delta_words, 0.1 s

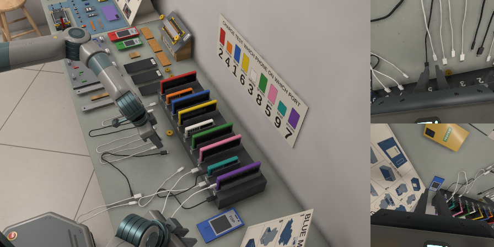R 6 912 383, 41 85 33, -63 0 78, 25. L -107 1070 835, 32 94 11, -32 -1 95, 21. Base. Camera 1122, 0 75 66, 100 0 0

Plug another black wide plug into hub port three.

R right 0 L left 19 down 18 away 5 tipaway 3 ccw 4 tipright 8 B500500500
